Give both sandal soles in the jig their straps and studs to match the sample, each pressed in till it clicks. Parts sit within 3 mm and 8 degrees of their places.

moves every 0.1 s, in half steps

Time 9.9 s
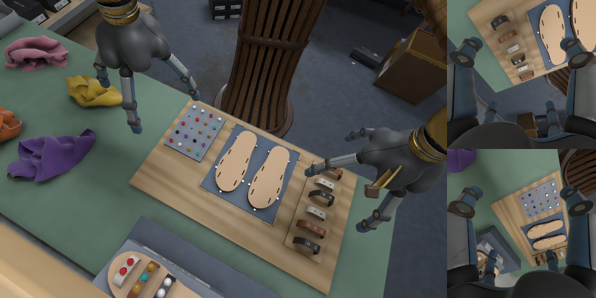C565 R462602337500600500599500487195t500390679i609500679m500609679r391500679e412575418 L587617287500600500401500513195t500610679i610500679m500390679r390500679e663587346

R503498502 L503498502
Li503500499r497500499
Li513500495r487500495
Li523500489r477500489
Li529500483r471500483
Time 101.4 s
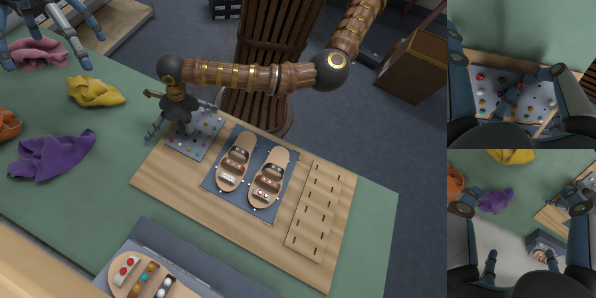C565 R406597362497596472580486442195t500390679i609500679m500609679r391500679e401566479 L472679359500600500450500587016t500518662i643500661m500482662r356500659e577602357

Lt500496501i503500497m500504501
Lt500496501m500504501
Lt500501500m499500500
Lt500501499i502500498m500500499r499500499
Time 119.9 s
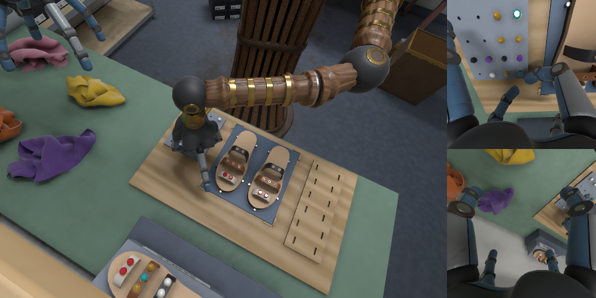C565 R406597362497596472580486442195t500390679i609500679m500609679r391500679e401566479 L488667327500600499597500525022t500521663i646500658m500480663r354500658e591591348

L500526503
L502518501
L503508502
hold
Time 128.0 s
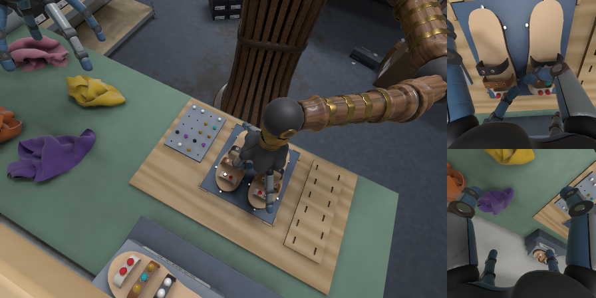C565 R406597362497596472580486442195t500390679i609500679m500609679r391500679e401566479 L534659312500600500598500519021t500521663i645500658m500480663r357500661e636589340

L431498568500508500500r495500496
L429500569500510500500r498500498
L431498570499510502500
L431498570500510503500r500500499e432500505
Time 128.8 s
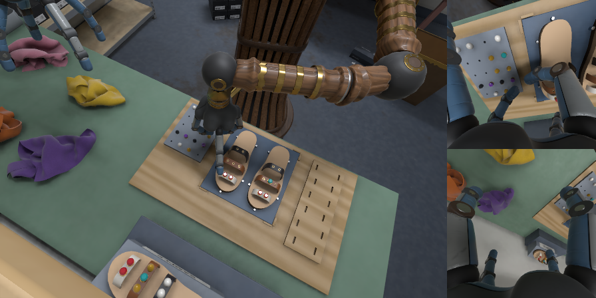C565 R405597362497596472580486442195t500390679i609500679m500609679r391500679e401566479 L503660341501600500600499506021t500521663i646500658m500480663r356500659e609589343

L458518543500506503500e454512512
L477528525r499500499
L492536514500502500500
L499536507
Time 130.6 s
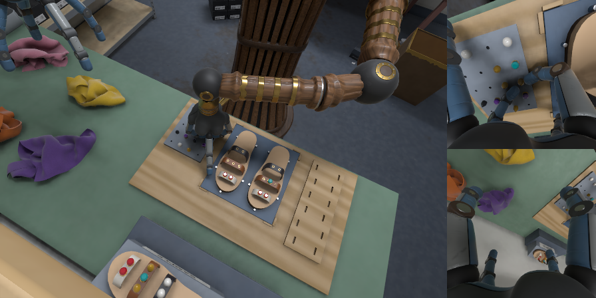C565 R406597362497596472580486442195t500390679i609500679m500609679r391500679e401566479 L497678345500600500600500504021t500521663i646500658m500480663r354500657e602599346

L503510502t500495500m500505500
L502504501
Lt500495500m500505500
Lt500496501m500504501
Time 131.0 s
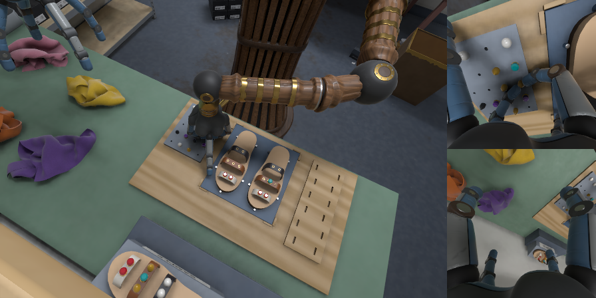C565 R406597362497596472580486442195t500390679i609500679m500609679r391500679e401566479 L497679345500600500600500504011t500516662i646500658m500485662r354500657e602599346

Lt500501500i499500501m501500500r501500501
Lt500501499i498500502m500500499r503500502
Li496500503
Li496500503r503500502
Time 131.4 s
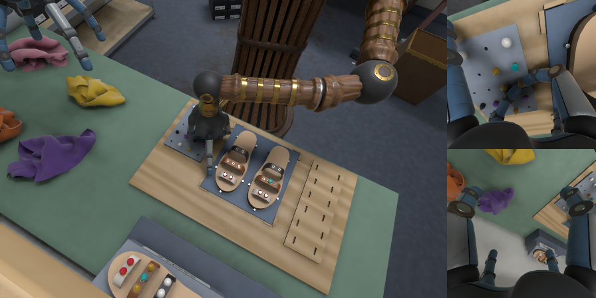C565 R406597362497596472580486442195t500390679i609500679m500609679r391500679e401566479 L497679345500600500600500504011t500516662i644500659m500485662r357500660e602599346

L503498502t500499500i497500503m500501500r503500502
L503490502i496500504m500502499r504500504
L503476502i493500505r505500504
L502454501t500498499i496500503r506500505
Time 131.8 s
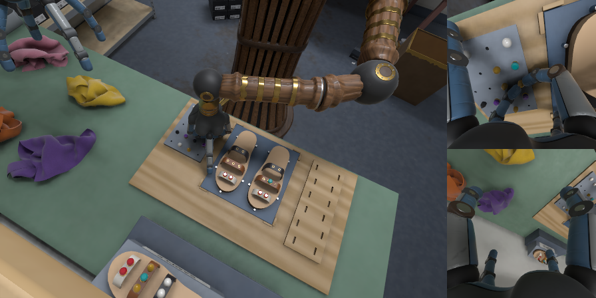C565 R406597362497596472580486442195t500390679i609500679m500609679r391500679e401566479 L498677345500600500600500504011t500516662i639500664m500485662r360500663e602598346

L504438501i498500502r507500505
L512432492500496500500i495500503r507500505e509466492
L526434480500492500500i495500503r506500504e519466489
L543444465500490500500i497500502e536474487
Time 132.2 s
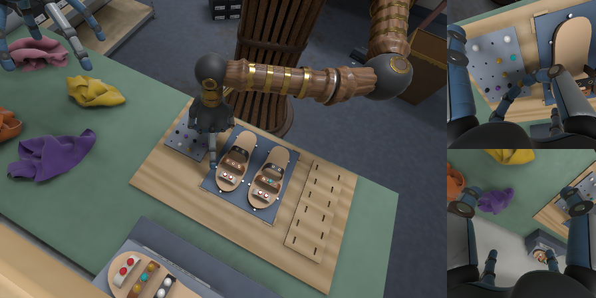C565 R406597362497596472580486442195t500390679i609500679m500609679r391500679e401566479 L500663343500600499600500507010t500515662i632500668m500485662r368500669e605592344

L558456449500486500500i497500502e550476486
L573476438501480498500
L579490433501478498500
L581498431500478500500
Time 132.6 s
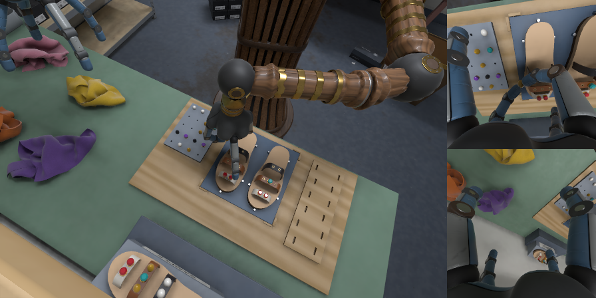C565 R406597362497596472580486442195t500390679i609500679m500609679r391500679e401566479 L515657330500600500598500520010t500515662i630500670m500485662r370500670e619589341

L581498431500478500500e565500496
L581498431500480500500e557496497
L582498430500480500500e557498499
L581498431500478500500e553500501
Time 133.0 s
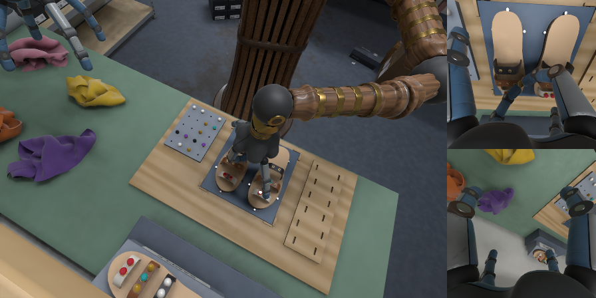C565 R406597362497596472580486442195t500390679i609500679m500609679r391500679e401566479 L532657314500600500593500536010t500515662i630500670m500485662r370500670e634589340

L579498433498478499500e549502503
L574500436498480499500e539500503
L565500444498482499500e533498503
L550498460498488499500e523498503
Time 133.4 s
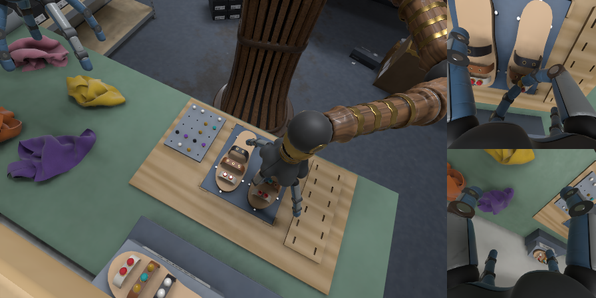C565 R406597362497596472580486442195t500390679i609500679m500609679r391500679e401566479 L548657300500600500587500550010t500515662i630500670m500485662r370500670e645589341

L533500475500492500500e512500502
L516502490
L507504498
L502502501498500499500
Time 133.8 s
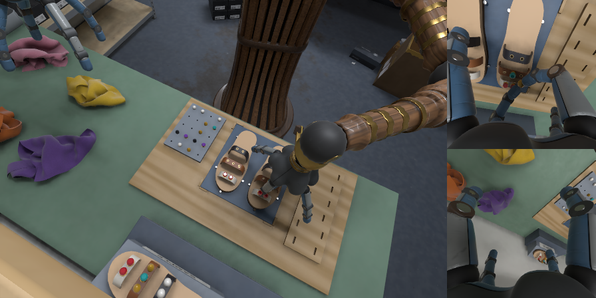C565 R406597362497596472580486442195t500390679i609500679m500609679r391500679e401566479 L553658296500600500585500553010t500515662i630500670m500485662r370500670e647589341

L502502501
hold
L503500502
hold
hold
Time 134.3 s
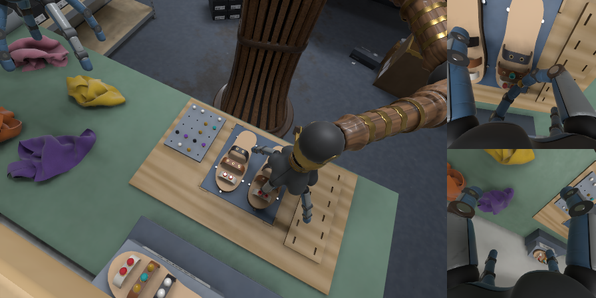C565 R406597362497596472580486442195t500390679i609500679m500609679r391500679e401566479 L553659296500600500585500553010t500515662i630500670m500485662r370500670e647589341

hold
L502502501
L502506501
L502508501
L502510501
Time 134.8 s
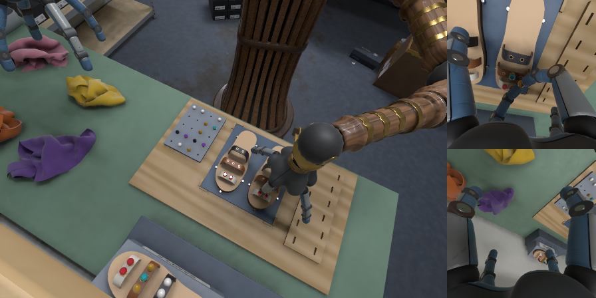C565 R406597362497596472580486442195t500390679i609500679m500609679r391500679e401566479 L553660296500600500585500553010t500515662i630500670m500485662r370500670e647590341

L500510503
L502510504
L503508502
L502508501
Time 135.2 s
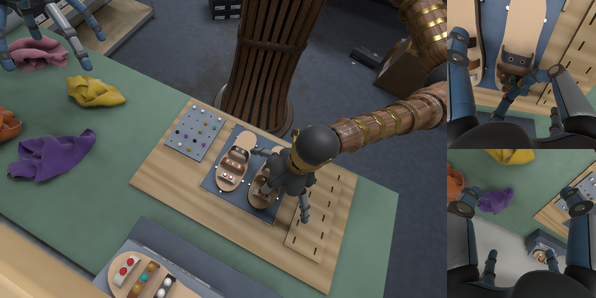C565 R406597362497596472580486442195t500390679i609500679m500609679r391500679e401566479 L552662296500600500585500553010t500515662i630500670m500485662r370500670e647591341

L502508501
L503508502
L503506502
L502506501
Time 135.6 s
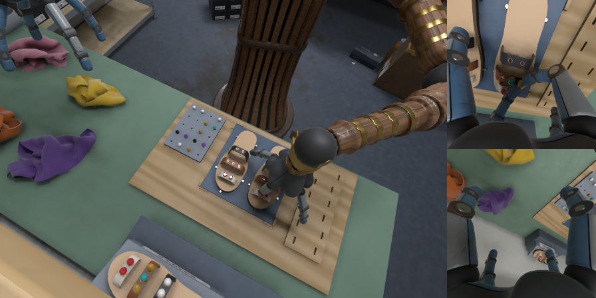C565 R406597362497596472580486442195t500390679i609500679m500609679r391500679e401566479 L552664296500600500585500553010t500515662i630500670m500485662r370500670e647593342

L502506501
L503506502
L503504502
hold
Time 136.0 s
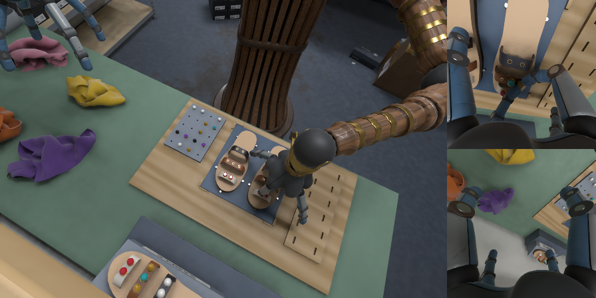C565 R406597362497596472580486442195t500390679i609500679m500609679r391500679e401566479 L553666296500600500585500553010t500515662i630500670m500485662r370500670e647593342

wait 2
L502498501t500499500m500501500
L503496502t500501500m500499500
L502496504t500502500
L502490501m500498500
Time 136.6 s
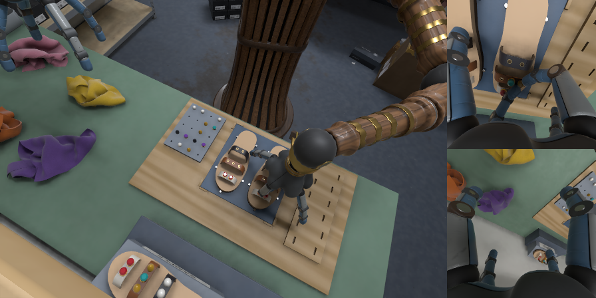C565 R406597362497596472580486442195t500390679i609500679m500609679r391500679e401566479 L553665296500600500585500553012t500516662i630500670m500484662r370500670e647593342

L502482501t500500499m500500499
L503470502t500503500i503500498m500497500r497500498
L502462504i509500493m500497501r491500494e494476495
L499466504500498500500t500504501i512500491m500496501r488500491
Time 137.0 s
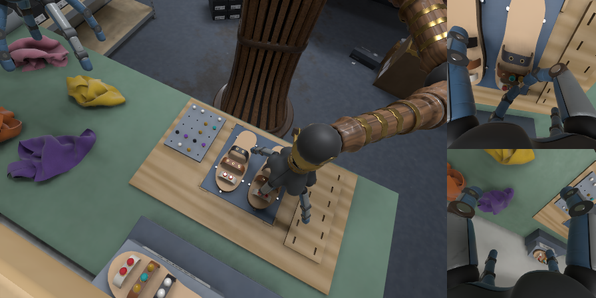C565 R406597362497596472580486442195t500390679i609500679m500609679r391500679e401566479 L553660296500600500585500553017t500519662i632500668m500482662r367500668e647590341

L493478509500496500500t500502501i512500491r489500492
L480488525500490500500r493500494
L465494541500482500500i505500496r495500496
L450498560500474500500
